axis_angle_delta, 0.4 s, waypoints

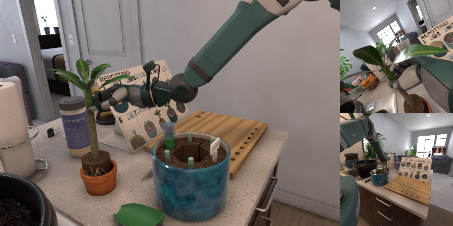R 532 646 1153, 1 96 -27, 100 -1 0, 12, tips 15 31 124, 24 59 125, 7 59 125. Base. Camera -84 759 1358, 82 -45 -36, -49 -87 -3

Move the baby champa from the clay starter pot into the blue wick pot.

position: -0.9 -1.0 8.7; rotation: 0.94 -0.33 -0.02 0.1; gripper: 0.0; thumb: 0.2 1.7 -0.6; index: -0.2 -0.8 -0.3; middle: -0.1 -0.8 -0.4
base: 0.0 0.0 0.0
